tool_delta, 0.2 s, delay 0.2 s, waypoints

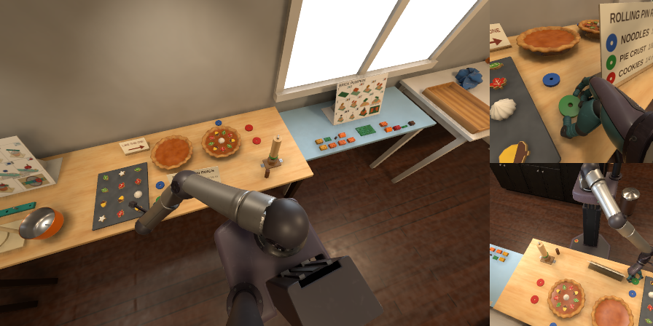R -465 981 341, -45 83 34, 60 0 80, 30, tips 17 16 109, 16 77 110, 6 44 68, -10 40 60, -21 40 54. Base. Camera 981, 0 86 51, 100 0 0

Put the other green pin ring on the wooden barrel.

R513500480500500500497t499502501i500498500m500501496r500500499l500500499 B500500500
